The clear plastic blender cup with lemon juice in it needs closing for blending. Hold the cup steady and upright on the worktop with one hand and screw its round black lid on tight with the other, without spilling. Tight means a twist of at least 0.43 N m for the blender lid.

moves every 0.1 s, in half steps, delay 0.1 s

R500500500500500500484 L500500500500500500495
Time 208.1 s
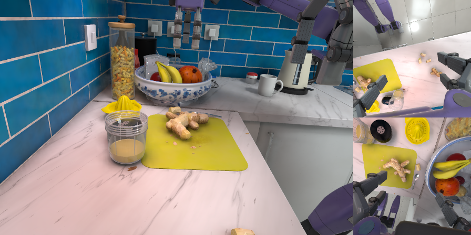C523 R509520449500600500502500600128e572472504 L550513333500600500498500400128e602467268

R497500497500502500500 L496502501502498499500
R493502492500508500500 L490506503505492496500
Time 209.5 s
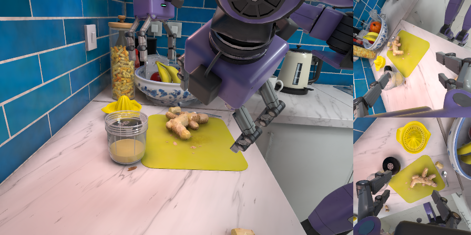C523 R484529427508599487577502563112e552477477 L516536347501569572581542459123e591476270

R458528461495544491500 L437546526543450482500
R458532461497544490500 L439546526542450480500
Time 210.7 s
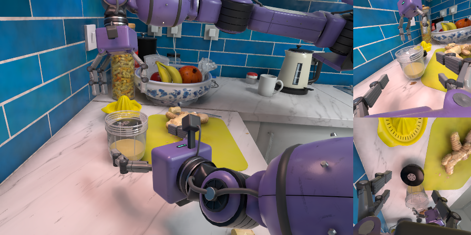C523 R465550409511595472598485487112e541495442 L487565362442518579581500559123e581511270

R497508499500506500500 L496508506
L499502503500500500500
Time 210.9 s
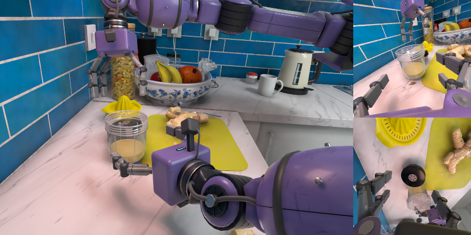C523 R465551409511595472597484484112e541495442 L486566363441517579580500560123e581512270

L501502502
Le493494504
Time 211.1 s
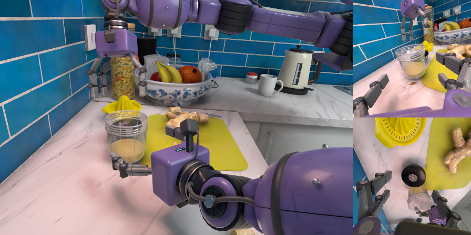C523 R465551409510595472597485484112e541495442 L486566363441518579580500560123e581513270

hold
hold
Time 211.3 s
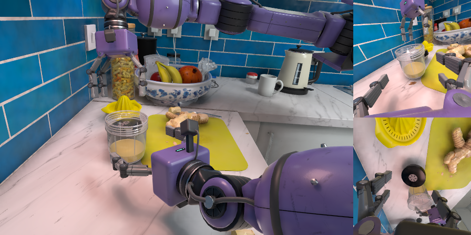C523 R465551409510595472598485484112e541495442 L486566363441517579580500560123e580512271

hold
hold
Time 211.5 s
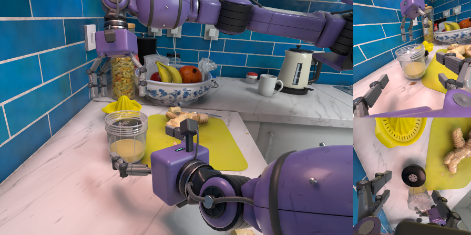C523 R465551409510595472598485484112e541495442 L486566363441517579580500560123e580512271

R503512495502500499500 L495502510
R506526492505500496500 L486504523
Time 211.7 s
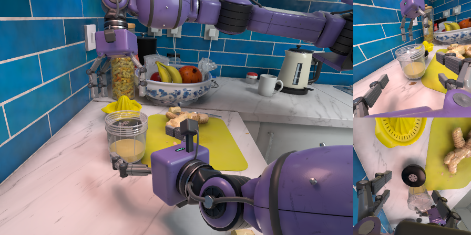C523 R465552408510596473598485484112e541495442 L486566364441517579580500560123e580512271

R506544487507500496500 L476506537
R508554485505500496500 L470508543e474536523
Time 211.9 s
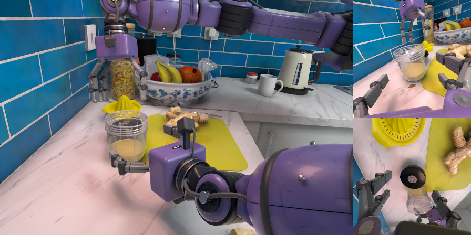C523 R466558407512596476597483483112e541498439 L483567369441517579580500560123e577515273

R510558486 L467510546e474546525
R509556489501500497500 L468510544500500500500e475540527
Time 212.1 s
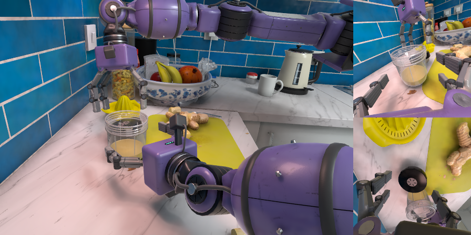C523 R467563405513596476597482483112e541501440 L480568373441518579580500560123e574519276

R507548489 L472506536e475526527
R506538487 L476504529e478518524
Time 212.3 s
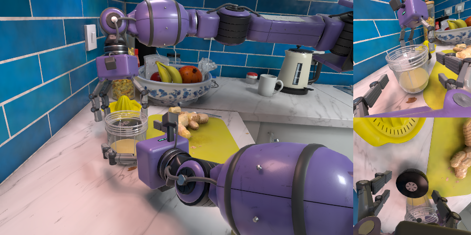C523 R468568404514596476597482483112e541504438 L477569377441517579580500559123e572522279

R504526494 L485504519e484512516
R503516497 L492502513e490508509
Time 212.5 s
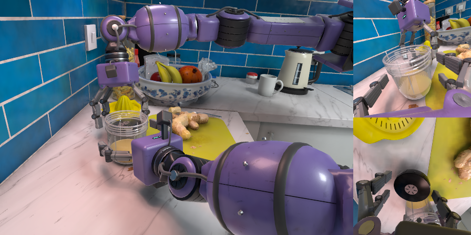C523 R468572403514596477597482483112e541505440 L475569380441517579580500559123e570524281

R500508500 L496502506e496506506
R499502498 Le499502503
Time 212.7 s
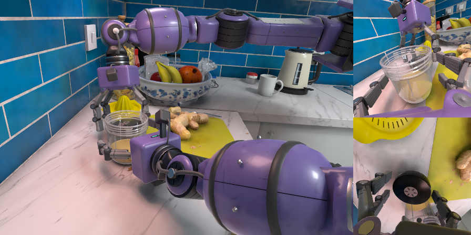C523 R468573403514596476597482483112e541506440 L474569381441517579580500560123e569524282

hold
R500500500500500500471 L500502500500500500463
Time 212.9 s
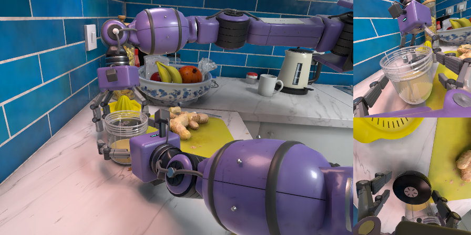C523 R468573403514596476597482483112e541506440 L474569380441517579580500560123e569524282

L500500500
hold
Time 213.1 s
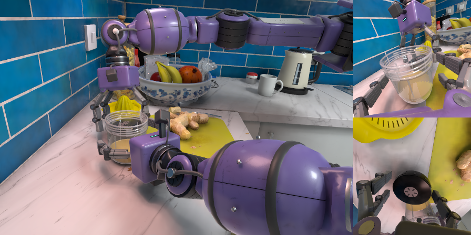C523 R468573403514596476597482483112e541506440 L474569380441517579580500560123e569524282

hold
hold
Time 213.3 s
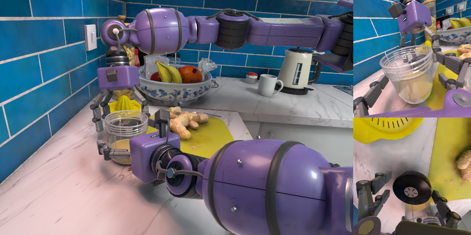C523 R468573403514596476597482483104e541506440 L474569380441517579580500560123e569524282

hold
hold
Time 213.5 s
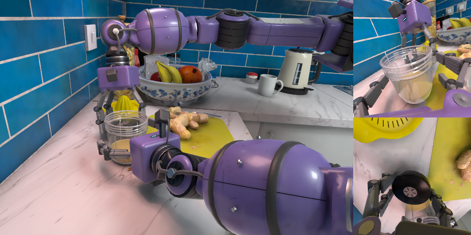C523 R468572403514596476597482483093e541506440 L474569380441517579580500560119e569524282

hold
hold
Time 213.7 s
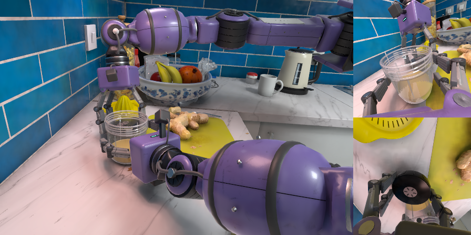C523 R468572403514596476597482483093e541506440 L474569380441517579580500560098e569524282

hold
hold
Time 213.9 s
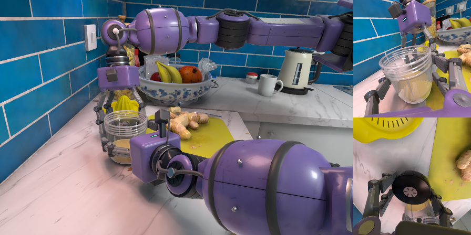C523 R468572403514596476597482483093e541506440 L474569380441517579580500560098e569524282

hold
R497494509500492500500
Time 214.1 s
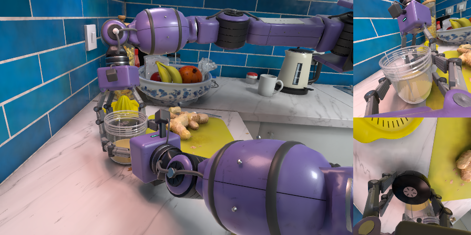C523 R468572403514596476597482483093e541506440 L474569380441517579580500560098e569524282

R493484519501484504500
R493464523501474508500
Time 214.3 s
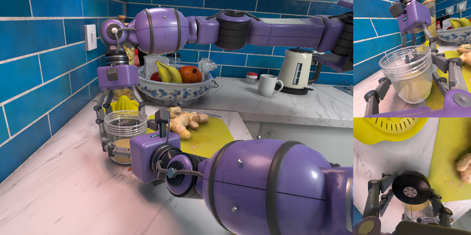C523 R467570406514597478598484491093e541506438 L474569380441517579580500560098e569524282

R492446528501462510500
R493430519500454513500
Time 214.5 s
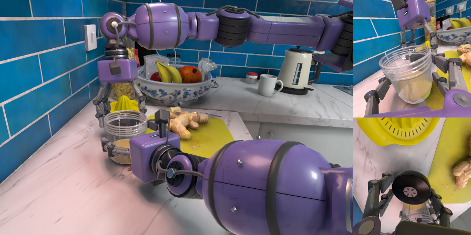C523 R466564409513597480599488507093e541502439 L474569380441517579580501560098e569524282

R499422503498450513500
R505422488497448516500
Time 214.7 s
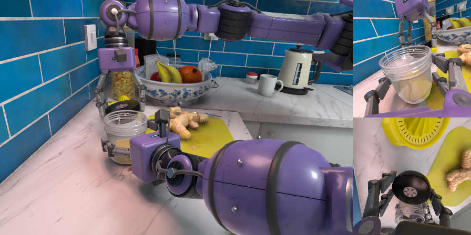C523 R466555408511598482596494527093e541497441 L474569380441517579580500560098e569524282

R509426474495448516500
R512434458492450515500
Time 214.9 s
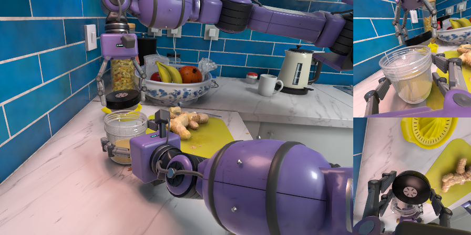C523 R467547405508598482589501545093e541492444 L474569380441517579580501560098e569524282

R516448445492450513500
R518466433490450514500
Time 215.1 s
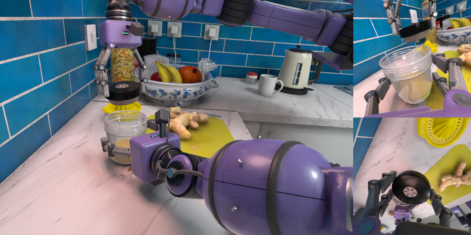C523 R469543400507598481582505558093e542488445 L474569380441517579580501560098e569524282

R520482426489450512500
R520500433494454506500
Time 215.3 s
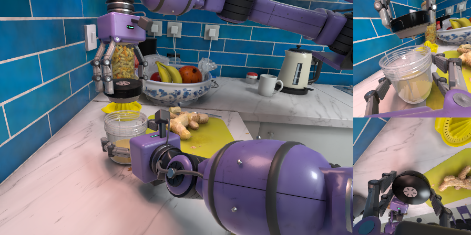C523 R471541390507597478565513575093e542487444 L474569380441517579580501560098e569524282

R518514439498458501500
R514522451500466500500
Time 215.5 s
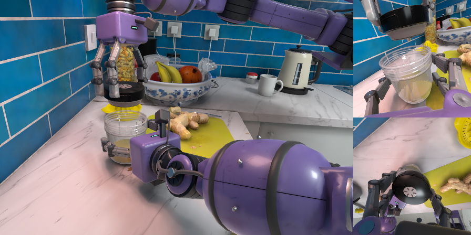C523 R473542386509597478556513582093e542489437 L474569380441517579580501560098e569524282

R510524465500474500500
R505520482500482500500
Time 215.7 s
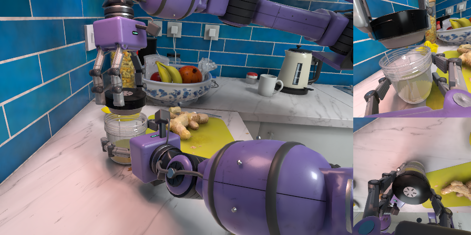C523 R474545381512597480547513588093e542491432 L474569380441517579580500560098e569524282

R501514491500488500500
R501508496
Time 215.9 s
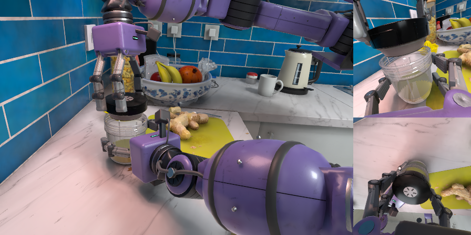C523 R474546380513597480542513590093e542492429 L474569380441517579580500560098e569524282

R499502498500498500500
hold
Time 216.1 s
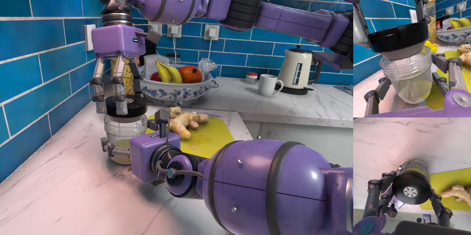C523 R474547380513597480541513590093e542492428 L474569380441517579580500560098e569524282

hold
hold
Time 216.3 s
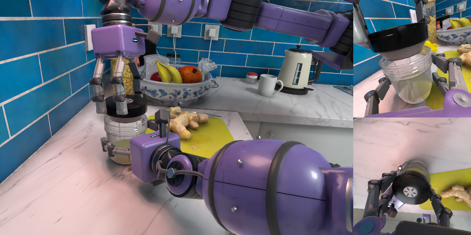C523 R474547380513597480541513590093e542492428 L474569380441517579580500560098e569524282

R501502502
R499506503
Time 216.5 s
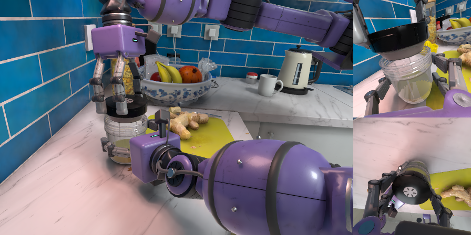C523 R474547380513597480541513590093e542492429 L474569380441517579580500560098e569524282

R499510503
R500510500
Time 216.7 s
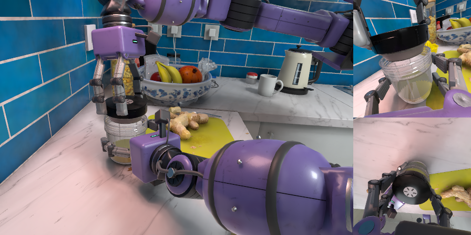C523 R474548380513597480541513590093e542493429 L474569380441517579580501560098e569524282

R500510500
R500510500
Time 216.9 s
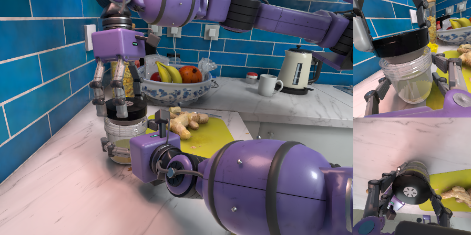C523 R474550380513597480541513590093e542493429 L474569380441517579580500560098e569524282

R500510500
R500512500
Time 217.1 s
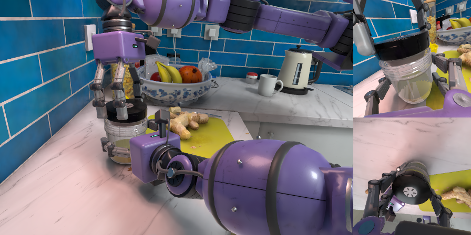C523 R474550380513597480541513590093e542494430 L474569380441517579580501560098e569524282

R498512501
R499512498
